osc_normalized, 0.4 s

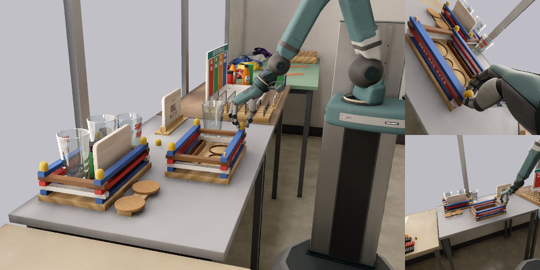R 257 -365 905, -1 -3 -100, 47 -88 2, 15, tips 15 31 124, 24 61 126, 6 61 125. Base. Camera 1518 76 1312, -86 -40 -32, -43 90 1

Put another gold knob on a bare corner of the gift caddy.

[0.000, 0.000, 0.000, 0.002, -0.005, 0.004, 0.66, -0.001, -0.020, 0.004, 0.000, 0.027, 0.003, 0.000, 0.014, 0.006, 0.000, 0.000, 0.000]
